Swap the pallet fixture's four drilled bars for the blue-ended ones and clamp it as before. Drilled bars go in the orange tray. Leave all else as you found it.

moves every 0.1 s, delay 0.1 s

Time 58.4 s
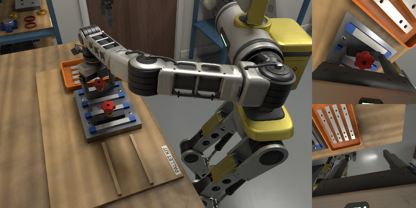C542 R450619513500600500462500593110e517569539 L450652438500600500565500576095e495593382

L500497500499445500500
L501498500500446500500
L501499500500452500500e500494501
L500499500500462500500
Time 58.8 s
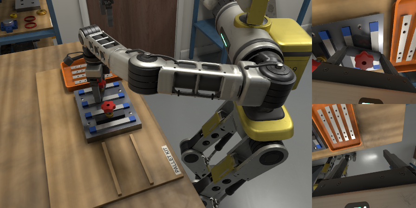C542 R450618513500600500462500593110e517569539 L450652438500600500491500600095e495592382

L500500500500477500500
L500501500500491500511
hold
hold
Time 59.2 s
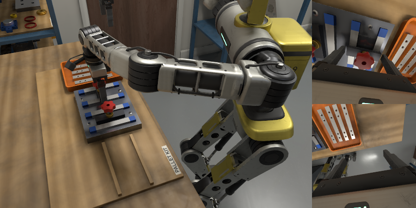C542 R450618513500600500462500593110e517569539 L450652438500600500463500593106e495590382

hold
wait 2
L500491500500497500500
L500483500500494500460
L500485500500494500460
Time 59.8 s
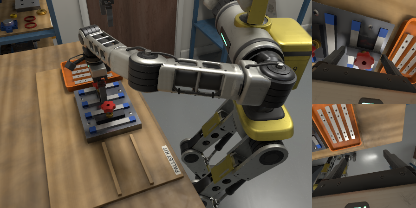C542 R450619513500600500462500593110e517569539 L450651438500600500461500592106e495590382

L501493500500495499469
L500497500500497500500
L500498500500498500500
hold
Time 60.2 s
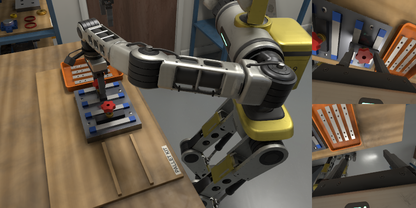C542 R450619513500600500462500593110e517569539 L450646439500600500455500589058e495587382

hold
L500501500500500500460
L500500500500500500460
L500500500500500500490
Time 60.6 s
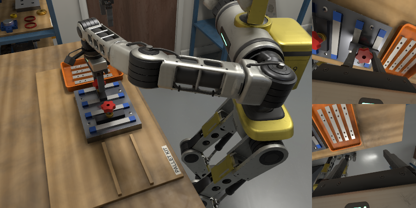C542 R450619513500600500462500593110e517569539 L450646439500600500454500589040e495587382

L500500500500500500490
L500500500500504500490
L500500500500522500500
L500500500500541500500
